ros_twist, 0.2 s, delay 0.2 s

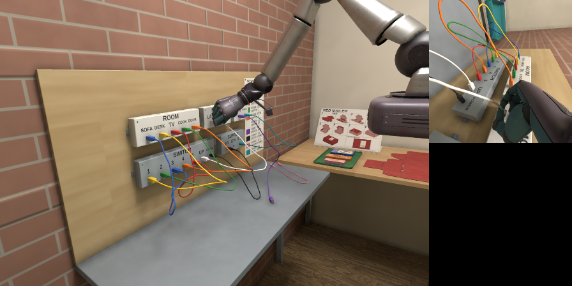R 654 119 1114, 74 1 -67, -1 100 0, 0, tips 19 37 103, 20 50 104, 6 45 63, -10 43 56, -22 42 51. Base. Camera 57 868 1278, 61 -75 -24, -78 -62 -4

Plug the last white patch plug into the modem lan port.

twist: {linear: {x: 0.015, y: 0.001, z: 0.001}, angular: {x: 0.00, y: 0.00, z: 0.00}}
gripper: {position: 0.000}
thumb: {thumb_x: 0.000, thumb_y: 0.000, thumb_z: 0.000}
index: {index_x: 0.000, index_y: 0.000, index_z: 0.000}
middle: {middle_x: 0.000, middle_y: 0.000, middle_z: 0.000}
ring: {ring_x: 0.000, ring_y: 0.000, ring_z: 0.000}
little: {little_x: 0.000, little_y: 0.000, little_z: 0.000}
cmd_vel: {linear: {x: 0.000, y: 0.000}, angular: {z: 0.00}}
